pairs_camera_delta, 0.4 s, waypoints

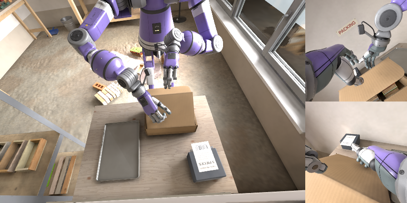R 50 36 653, 64 25 73, 18 87 -45, 0, tips 65 96 80, 23 80 105, 5 84 111, -13 78 105. L 70 -82 625, 1 93 38, 14 -37 92, 49, tips 15 -15 124, 23 -79 126, 6 -79 125, -10 -41 66. Base. Camera 690, -10 -57 -81

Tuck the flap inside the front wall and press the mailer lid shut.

R: position x=+1 y=+0 z=+1 rotation rx=+0.3 ry=+0.5 rz=-0.1 thumb thumb_x=+0 thumb_y=+0 thumb_z=-1 index index_x=+0 index_y=+0 index_z=+1 middle middle_x=+0 middle_y=+0 middle_z=+0 ring ring_x=-1 ring_y=+0 ring_z=+1 | L: position x=-1 y=+0 z=+1 rotation rx=-0.4 ry=+0.6 rz=-0.6 grip=+1 thumb thumb_x=+0 thumb_y=+0 thumb_z=+0 index index_x=+0 index_y=+0 index_z=+0 middle middle_x=+0 middle_y=+1 middle_z=+0 ring ring_x=+0 ring_y=+0 ring_z=+0
